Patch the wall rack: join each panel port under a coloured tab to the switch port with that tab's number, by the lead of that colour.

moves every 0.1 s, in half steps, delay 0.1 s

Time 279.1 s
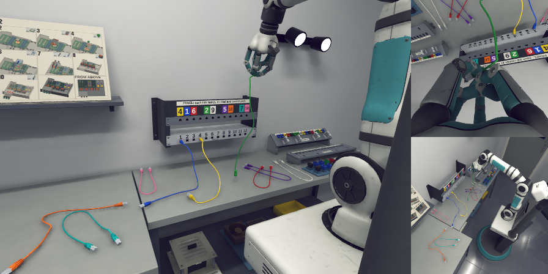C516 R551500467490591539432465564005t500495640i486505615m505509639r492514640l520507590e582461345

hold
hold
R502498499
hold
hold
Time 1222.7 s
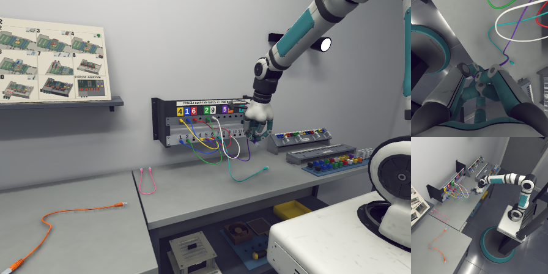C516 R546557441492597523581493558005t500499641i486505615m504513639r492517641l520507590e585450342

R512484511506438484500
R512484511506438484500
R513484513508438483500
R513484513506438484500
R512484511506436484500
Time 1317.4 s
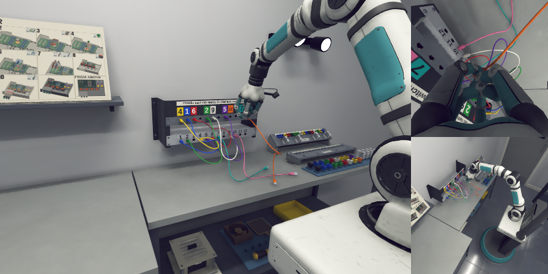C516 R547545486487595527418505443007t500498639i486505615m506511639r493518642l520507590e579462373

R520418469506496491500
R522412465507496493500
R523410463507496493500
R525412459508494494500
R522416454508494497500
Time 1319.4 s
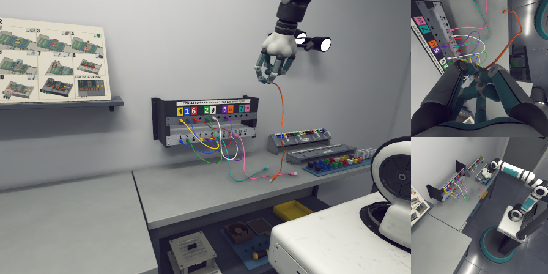C516 R555506438489592537430520431006t500498639i486505615m506511639r493518642l520507590e594449318

R495560496493500500500
R493560504493500500500
R493558512493500500500
R490554521494502499500
R489548529496504501500
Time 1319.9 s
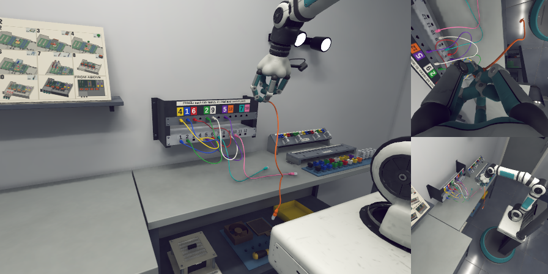C516 R553522439490594532431516430007t500498639i486505615m506511639r493518642l520507590e592448322

R485542539496504501500
R484540547497504502500
R481536554498506501500
R483532557498506504500
R487528562498506504500
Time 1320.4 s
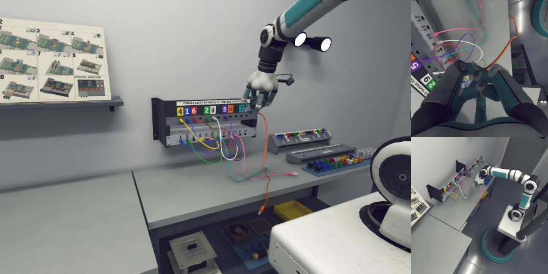C516 R548533451491595529427514433006t500498639i486505615m506511639r493518642l520507590e587449337

R490528564499508506500
R493526568500508507500
R497522570500510507500
R499520573498510508500
R499520573500510510500
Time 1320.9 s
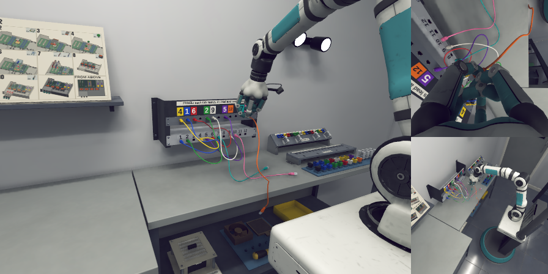C516 R545541469488595528422508438007t500498639i486505615m506511639r493518642l520507590e582453356

R501520572501510509500
R500518568500508507500
R495516561500506507500
R495514557502506506500
R492510549
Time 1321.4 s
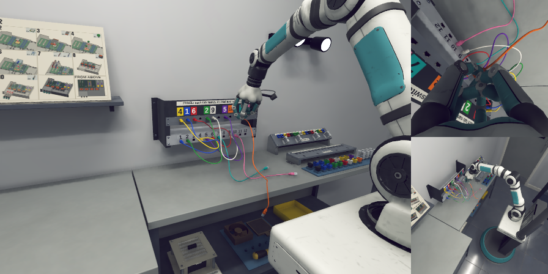C516 R544546486484595527417502444007t500498639i486505615m506511639r493518642l520507590e579462373

R491508540501502502500
R489506534501502502500
R490504528
R490502524
R492502520
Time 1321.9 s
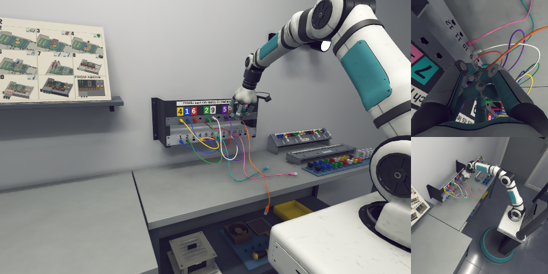C516 R541548497483594528416501446006t500498639i486505615m506511639r493518642l520507590e577469383

R495502513
R498502508
R499498506
R499500503
hold
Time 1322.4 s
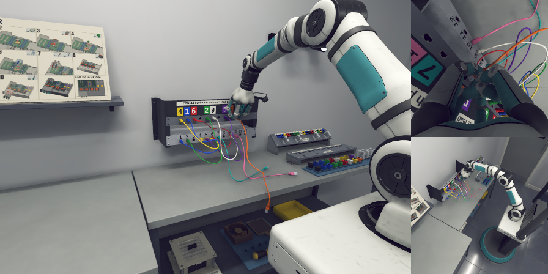C516 R539549501483594528416501446007t500498639i486505615m506511639r493518642l520507590e576472386

hold
hold
hold
hold
R501498502501502502500
R499498506
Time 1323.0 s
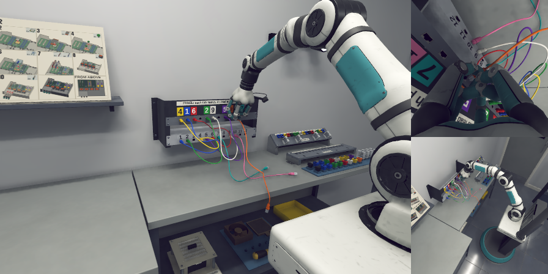C516 R539549502483594529416501446007t500498639i486505615m506511639r493518642l520507590e575473386

R497498507501504502500
R496498505
R498498504
R499498503
R501498504
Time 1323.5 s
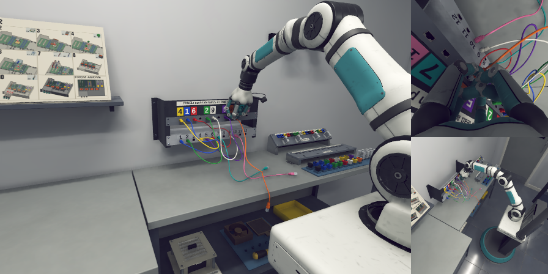C516 R538549503482594530415500448006t500498639i486505615m506511639r493518642l520507590e575474387

R501498504
R501500502
R503502501
R503502501
R506502501
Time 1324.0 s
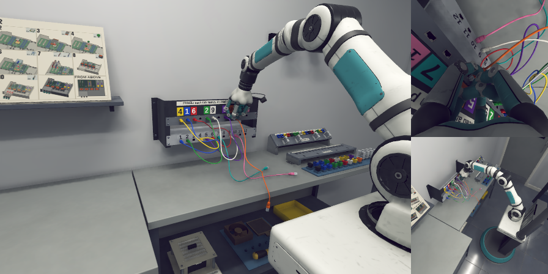C516 R538550505482594530415500448007t500498639i486505615m506511639r493518642l520507590e575475388

R506500501
R506500501
R507500500
R507500500498502501500
hold
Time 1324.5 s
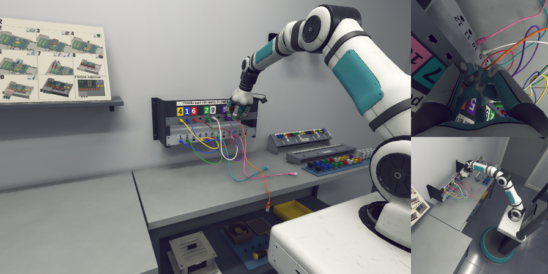C516 R539550505482594530415500448007t500498639i486505615m506511639r493518642l520507590e575475389

R503500501500504500500
R503500501500506500500
R501498502500506500500
R501500502500506500500
R501500502500508500500
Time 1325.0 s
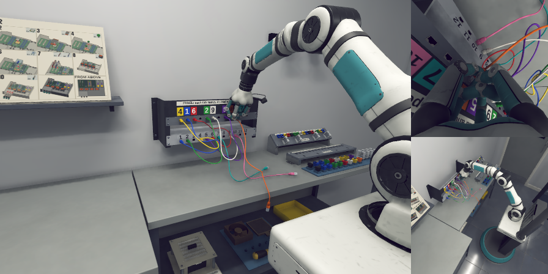C516 R539550505483594530413499451007t500498639i486505615m506511639r494519642l520507590e575476389

R500498500500508500500
R498498501502510499500
R498498501502510499500
R500498500500510500500
R500498500500510500500
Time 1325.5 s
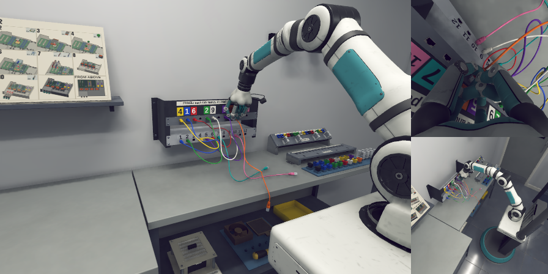C516 R538550505485594531409500458007t500498639i486505615m506511639r494519642l520507590e574475388

R498498501500510500500
R497498499500510500500
R498500501500508500500
R498500501
hold
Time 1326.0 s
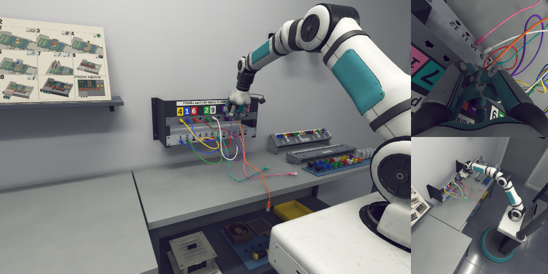C516 R537550505488594532406500465007t500498639i486505615m506511639r494519642l520507590e573475388

hold
hold
hold
R498498501500506500500
R496498501500508500500
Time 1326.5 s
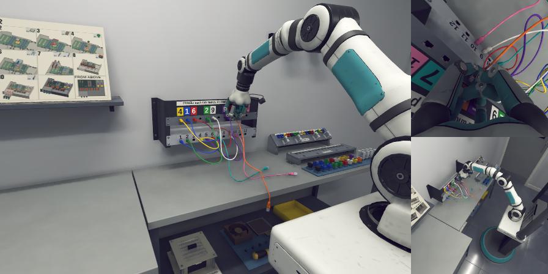C516 R537551505488594532406500465007t500498639i486505615m506511639r494518642l520507590e573475388

R496498501501508502500
R494496502501508502500
R494496502503508501500
R494494502
R494494502504502502500
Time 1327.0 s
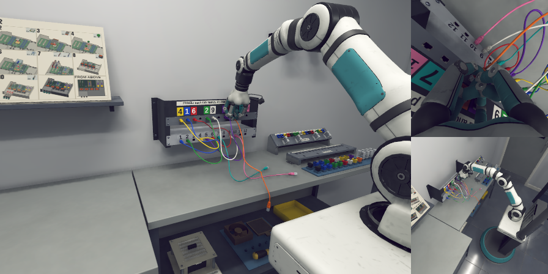C516 R537550504490594533404500472007t500498639i486505615m506511639r494518642l520507590e572475388

R494492502507500503500
R492490503507500503500
R491490501507500503500
R492490503508500504500
R494490502508500504500
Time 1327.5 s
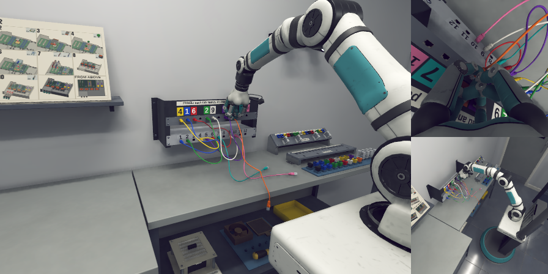C516 R536550504488592537404499472006t500498639i486505615m506511639r493517642l520507590e573473386

R495490503508500504500
R495490503508500504500
hold
hold
hold
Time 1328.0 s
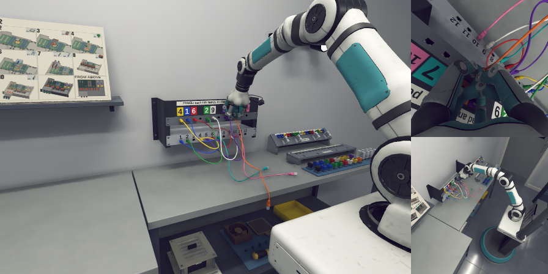C516 R536549505486590541404498472007t500497640i486505615m506510638r493517642l520507590e573471384

hold
R494490506r500487495
R493490507506498501500
R492488510
R492490510506500501500
R492492510
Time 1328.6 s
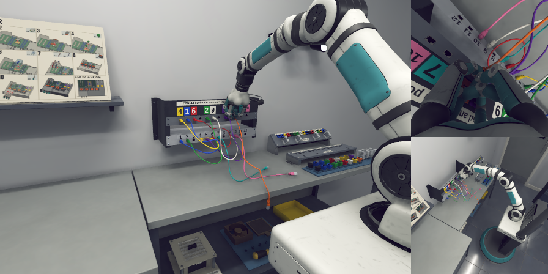C516 R536549505486590542404498472006t500497640i486505615m507510639r493517643l520507590e573471384

R491492511505500504500
R490492514
R490492517507500503500
R488492518507500503500m496491494
R488492518507500503500r498491497
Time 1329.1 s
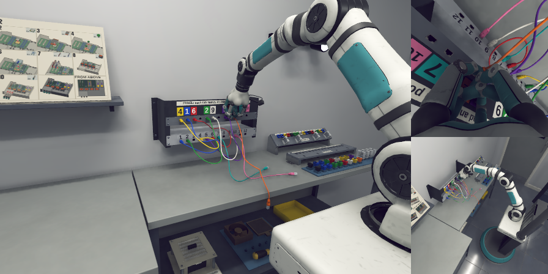C516 R535548506485589544404498472005t500497640i486505615m508510639r496516642l520507590e573471384

R488492518
hold
hold
hold
Rm496493496
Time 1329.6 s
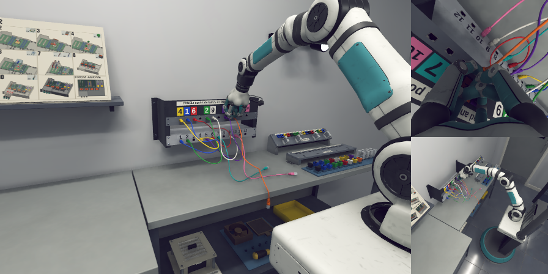C516 R535548507484588545404498471005t500496640i486505615m508510639r497516642l520507590e574471384

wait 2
R492492513m496493495
R494494509
R496494505m497494496
R498496501r497494498
R501496497500500500500t500518483
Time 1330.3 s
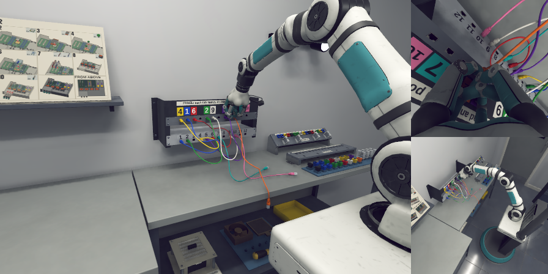C516 R535548507484588546404498471005t500497640i486505615m508510639r497516642l520507590e574470383

R501496494t500517484r497493498
R503498491
R505498487t500516485r498492498
Rr500491497
hold
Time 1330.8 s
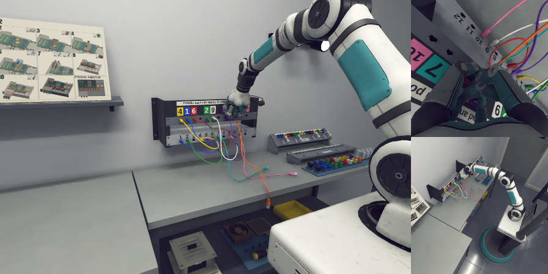C516 R536548506484588546404498471006t500500638i486505615m506512639r494518644l520507590e574469382

hold
hold
hold
Rt500490502m504505499r496489500
Rt500489503m508507504
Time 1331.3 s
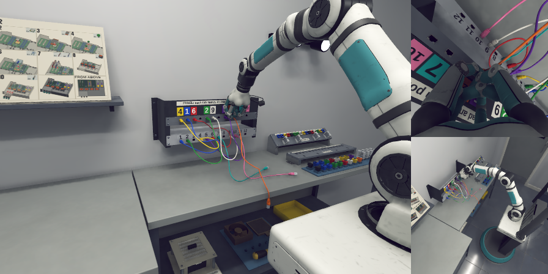C516 R536548505484588546404498471006t500500638i486505615m506513639r493518644l520507590e574469381

Rt500489503m508507506r496488500
Rt500489502m502501503r495488499
Rt500489502m499499502r495488499
Rt500493500r495489499
Rm499499501
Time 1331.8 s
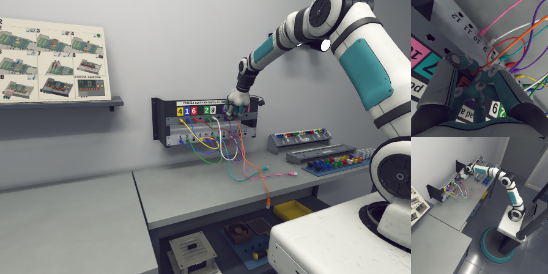C516 R535548504484588545404498471019t500483641i486505615m511516643r491512647l520507590e574469381

Rt500500499r495491497
Rr495493497
Rt500500501r493497499
Rr492498499
Rt500499502r493498499
hold
Rt500499502r495496499
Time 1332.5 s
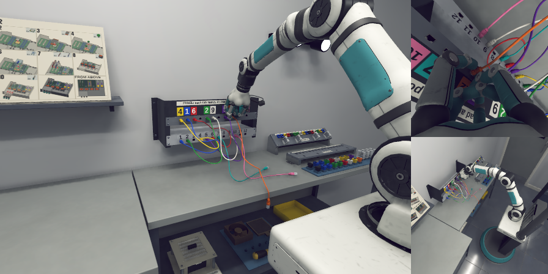C516 R535548504484588545404498471020t500481641i486505615m510516644r489514647l520507590e574469381

R506498501t500498502r496494500
R506490498r498492500
R509480492497500499500r499491500
R511474488496500498500
R514472481496500498500r503492497
R518472466494498499500t500499501m500499501r504501499
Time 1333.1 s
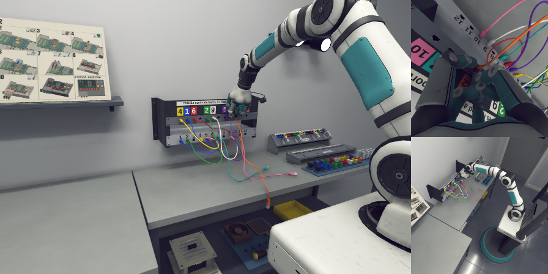C516 R537545503485589543404498471020t500479644i486505615m510516643r487507647l520507590e575468380

R527474450493496497500m499497501r503505500
R535476438493494497500r501506501
R539482430492494496500m499498501
R540484427492492496500m500499502
R540484427491492497500m500500502r500501500
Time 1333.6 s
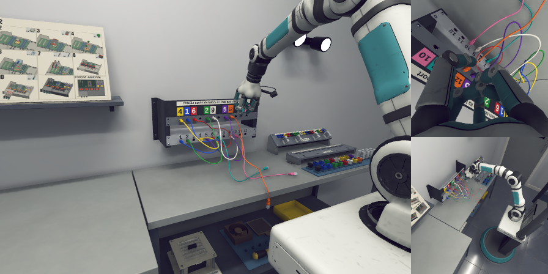C516 R545539488486592538406499466019t500478645i486505615m509513645r491512647l521507590e579460370

R541484429491492497500
R541482429492492496500
R540482427491492494500
R538484431492494496500
R524490457495496496500
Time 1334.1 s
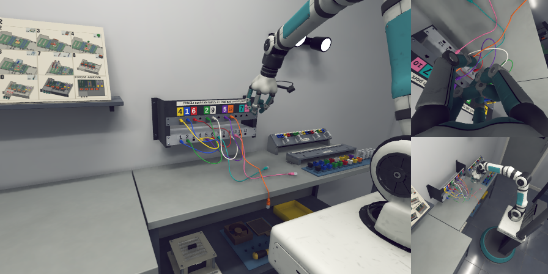C516 R554536470486594531408500460020t500478645i486505615m510513647r491513647l521507590e585453354

R510496483
R502500499
hold
hold
hold
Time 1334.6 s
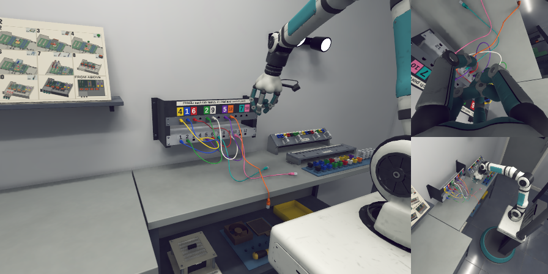C516 R557535465488595528409501459020t500478645i486505615m510513647r491513647l521507590e586451350

B496500500
B484500500
B471500500
B466500500
B474500500
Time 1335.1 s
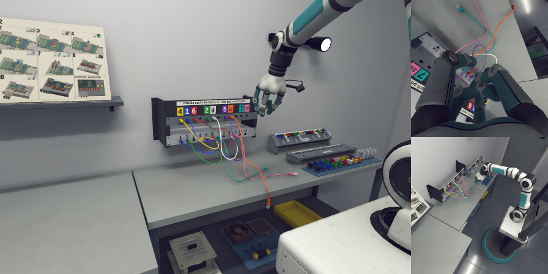C516 R561535458488595528409501458020t500478645i486505615m510513647r491513647l521507590e589451344

hold
hold
hold
hold
hold
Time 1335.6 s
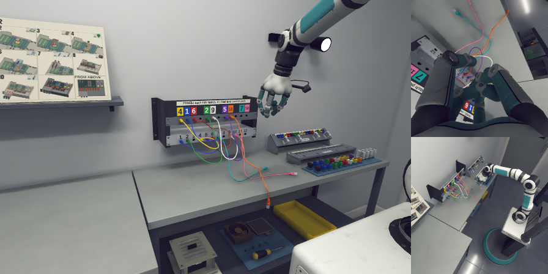C516 R562535454488595528409501459020t500478645i486505615m510513647r491513647l521507590e591451339

hold
hold
hold
R508514494496526505500t500504497i500500502m497495495r503496495l496498514
R516528492492550513500t500514488i547484536m496495489r503496489l456485556
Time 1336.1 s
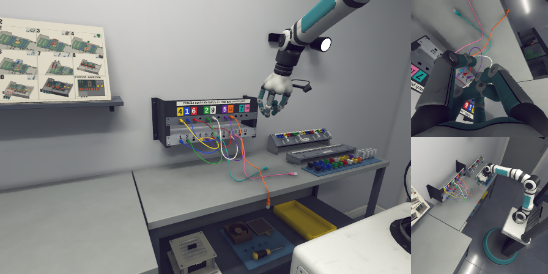C516 R563535454488595528408500460020t500478645i486505615m509513647r491512646l521507590e591451339

R519534489491560516500t500509489i609465527m498498488r501498488l392464556
R519536489491562516500t500501492i613464508m503505494r496505494l372458527
R519536489493562514500t500494496m505507497r496505494
R519536489493562514500i536488482m504505497r497505497
R519534489493562514500t500496499i513496491l483495488
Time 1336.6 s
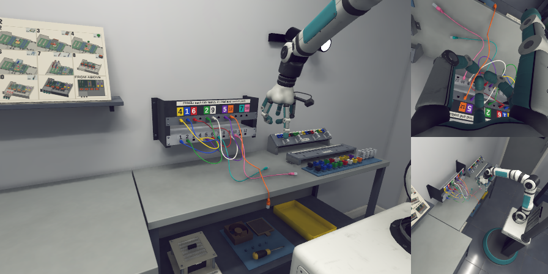C516 R567545451490596527402486516017t500484634i600468640m510514635r490513634l399467638e591452340

R518534490494562516500t500498499i510497491l492497494
R518534490494562516500l496499497
R518536488494562516500
R519536489495562513500
R518534490495562513500i501500500
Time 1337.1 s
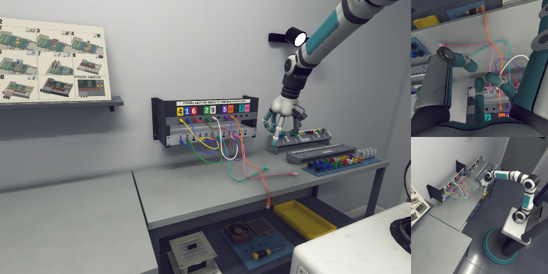C516 R572555449492596526430476567022t500481633i612464629m511515633r489515632l387464629e592452341

R518534490495562513500
R519534489496562515500
R519534489496562515500i499500501
R517536489495562513500
R518536490495562513500
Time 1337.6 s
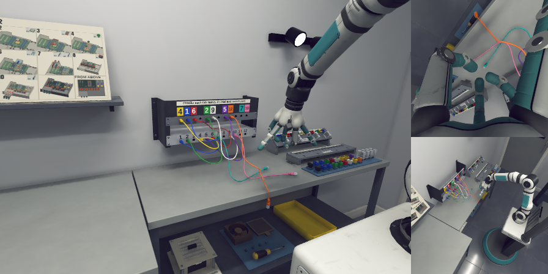C516 R576565447494597525481474595022t500481633i613464629m511515633r489515632l387464629e592453343

R518536490496564515500
R519534489497564514500
R518534488497562514500
R517534489497562514500
R518534490497562514500
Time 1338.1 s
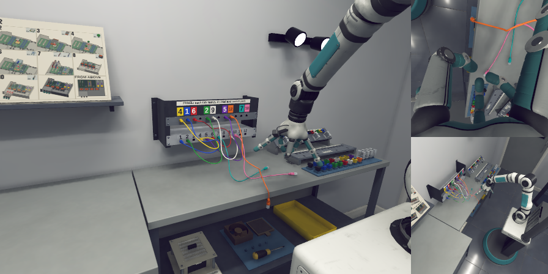C516 R581575444496597524540479589022t500481633i613464629m511515633r489515632l387464629e592454347

R518534490497562514500
R518532490499558513500
R512520492500536507500
hold
R501498497500502500500
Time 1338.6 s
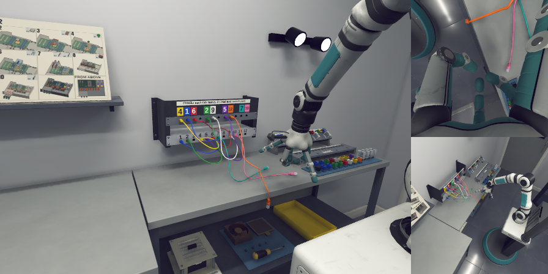C516 R584582443498597524577486563022t500481633i613464629m511515633r489515632l387464629e593455350

R502498499
hold
hold
hold
R501498497
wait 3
Ri501499498l502500501
Ri491503507l514504511
Ri492503507l517505512
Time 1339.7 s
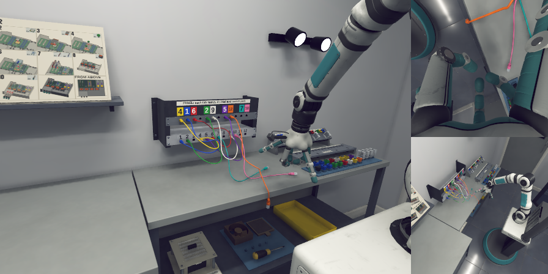C516 R584582443498597524577486562022t500481633i613464629m511515633r489515632l387464629e593455350

Ri496501503l518506512
Rl519506510
Rl519506509
Rl520507508
Rl520507506
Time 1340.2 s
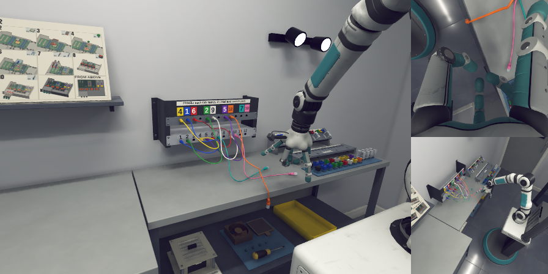C516 R584582443498597524577486562022t500481633i602467639m511515633r489515632l411471645e593455350

Rl520507505
Rl521507503
Rl521507502
Rl521506500
Ri507498495l521506498
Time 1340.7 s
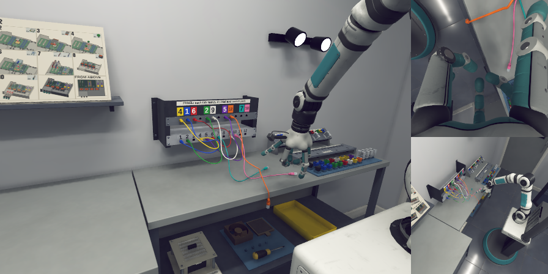C516 R584582443498597524577486562022t500481633i601467639m511515633r489515632l441481653e593455350

Ri500501500l520506497
Ri494502504l520507496
Ri482506511l519507494
Ri481506510l519506493
Ri480506509l518506492
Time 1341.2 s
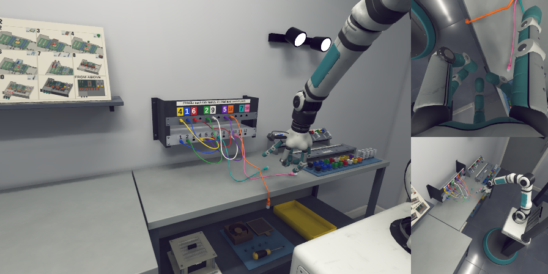C516 R584582443498597524577486562022t500481633i597469642m511515633r489515632l471490650e593455350

Ri480507507l517506490
Ri479507506l517505489
Ri479507504l516505488
Ri479507502l515505487
Ri479507501l514505486
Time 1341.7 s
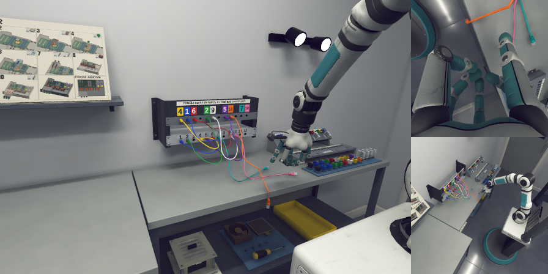C516 R584582443498597524577486562022t500481633i562480656m511515633r489515632l497499637e593455350

Ri479507499l513504485
Ri479507498l511504485
R502502499i479507496l509503486
R513518498506502498500i479507495l506502488
R526538499514506495500i480506493l503501490
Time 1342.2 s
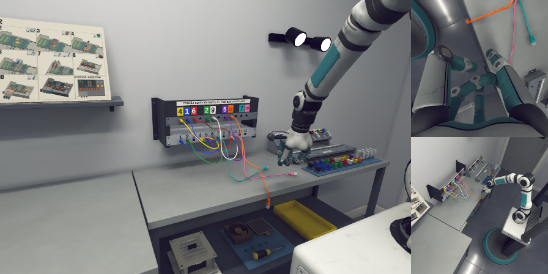C516 R584582443498597524577486562022t500481633i528491656m511516633r489515632l518506614e593455350

R536556500519508497500i480506492l501501492
R538564503523508499500i482506491l500500493
R533560502524506503500i486505492l500500493
R522550500522502504500i491503493l500500493
R516546499519502507500i494502495l499500493
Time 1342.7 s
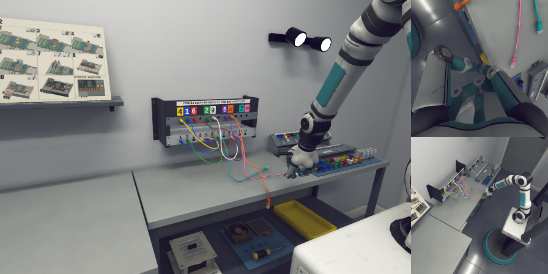C516 R592597444501592540580476554022t500481632i500500645m511516633r489515632l521507601e594458357

R513546494520502508500i495501495l499500494
R507546493521500513500i495501495
R499546488521500517500i496501495
R488546482522498526500i496502495
R479542476521498531500i496502494
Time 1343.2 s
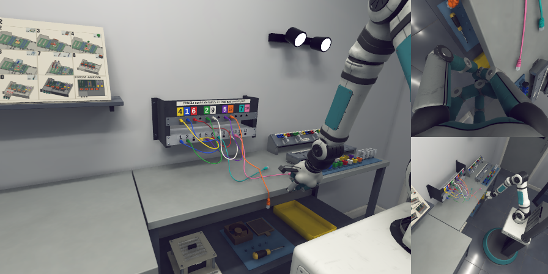C516 R594608444494584554583474550022t500481632i493502638m511516633r489515633l520507593e598464367

R471534471518496534500i496502494
R469524472515496536500i496502494
R470514474512496535500i497502494
R472506480510498532500i497502494
R481502489507498524500i497502494
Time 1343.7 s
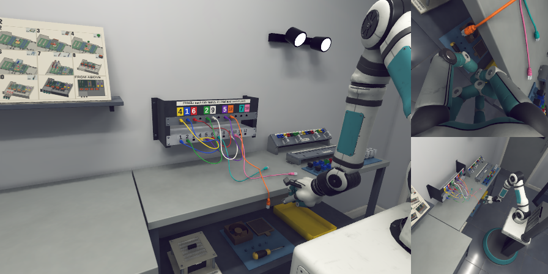C516 R587617438470569566587491548023t500481633i488503631m511516633r489516633l520507593e604475378

R488500496504498517500i497502493
Ri497502493
Ri497502493
Ri497501493
Ri497501492
Ri497501492
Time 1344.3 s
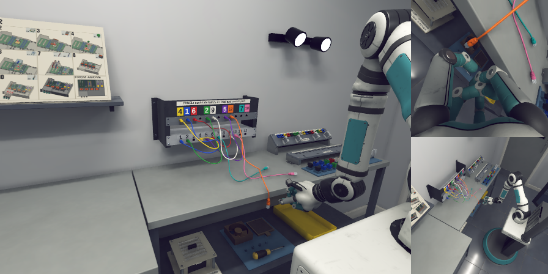C516 R583618436459561568587503549022t500481633i485505620m511516633r489515633l520507591e607479382

Ri497501492
R494502499505500504500i497501491
R480508499514498507500i496501491
R470514501522496511500i496502490
R466518504525494512500
R466518504523494513500
